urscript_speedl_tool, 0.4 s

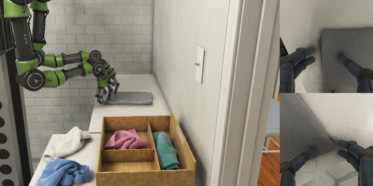R -190 575 1551, 4 100 6, -52 7 -85, 46, tips 0 -32 145, 12 31 146, -12 31 146. L -180 575 1709, 7 100 -1, 98 -7 -19, 46, tips 0 32 145, 12 -31 147, -12 -31 146. Base. Camera 602, 0 32 95, 100 -1 0

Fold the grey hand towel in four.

speedl(in_tool([0.001, -0.001, 0.012, 0.00, 0.00, 0.00]), a=5) # right
rq_move(162) # right
set_thumb([0.000, 0.000, 0.000]) # right
set_index([0.000, 0.000, 0.000]) # right
set_middle([0.000, 0.000, 0.000]) # right
speedl(in_tool([0.000, 0.000, 0.010, 0.00, 0.00, 0.00]), a=5) # left
rq_move(161) # left
set_thumb([0.000, 0.000, 0.000]) # left
set_index([0.000, 0.000, 0.000]) # left
set_middle([0.000, 0.000, 0.000]) # left
set_base([0.000, 0.000, 0.000])
